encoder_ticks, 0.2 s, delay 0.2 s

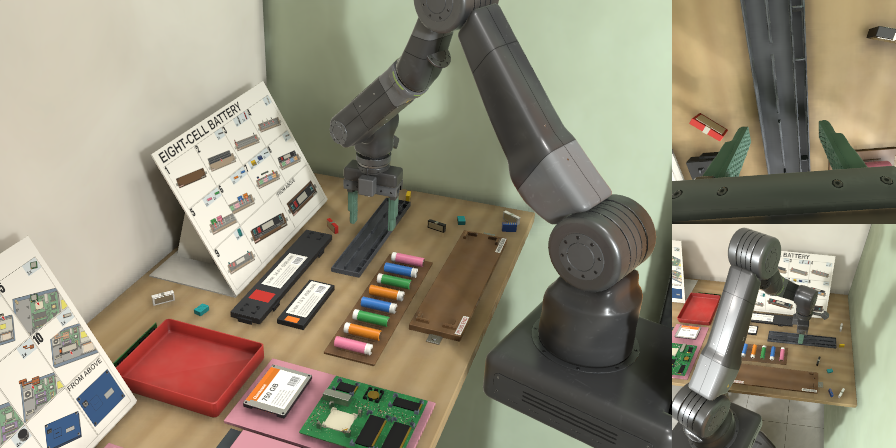R joints 6 50 83 0 47 67, 577 -123 43, 0 0 -100, -96 -29 0, 73. Torso joints 456. Base. Camera -291 1043 842, 56 -67 -49, -77 -64 -1
2120,2619,2993,2048,2580,2807,73,456,0,0,2048

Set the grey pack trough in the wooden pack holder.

2129,2650,2989,2047,2551,2799,73,456,0,0,2048
